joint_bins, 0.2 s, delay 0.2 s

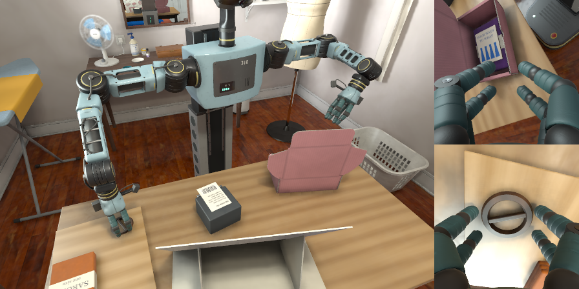R joints 61 100 -89 94 93 -62 -11, 316 -569 814, -1 0 -100, 100 9 -1, 68, tips 19 -42 131, 19 42 131, -19 43 131, -19 -42 131. L joints 73 92 -74 113 124 -77 -28, 385 299 985, -1 -59 -81, -71 58 -41, 27, tips 19 22 131, 19 -22 131, -19 -22 131, -19 22 131. Torso joints 678. Base. Camera 944 -529 1520, -71 38 -60, 48 88 -2

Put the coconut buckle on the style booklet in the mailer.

128 128 128 128 128 128 128 117 128 136 128 128 124 128 128 120 128 128 137 128 128 128 128 128 128 128 128 62 128 128 128 128 128 128 128 128 128 128 128 128 128 128 128 128
